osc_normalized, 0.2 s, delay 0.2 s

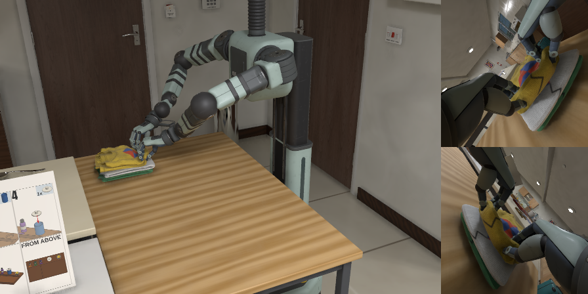R 500 -200 64, 38 22 -90, 79 43 44, 5, tips 14 29 105, 14 47 106, 3 46 105, -11 43 102. L 502 -99 66, 41 -15 -90, -84 31 -43, 5, tips 15 -28 105, 22 -45 106, 3 -47 107, -11 -45 103. Base. Camera 849 1540 832, -35 -84 -41, -92 39 -3

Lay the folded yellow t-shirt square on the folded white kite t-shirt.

[0.000, 0.000, 0.000, 0.000, 0.000, 0.000, -0.26, -0.001, 0.002, -0.004, 0.007, 0.016, -0.007, -0.006, 0.011, -0.004, 0.006, 0.016, -0.004, 0.000, 0.000, 0.000, 0.000, 0.000, 0.000, -0.25, -0.003, -0.005, 0.002, -0.009, 0.007, -0.004, -0.001, 0.005, -0.006, 0.006, -0.012, -0.003, 0.000, 0.000, 0.000]
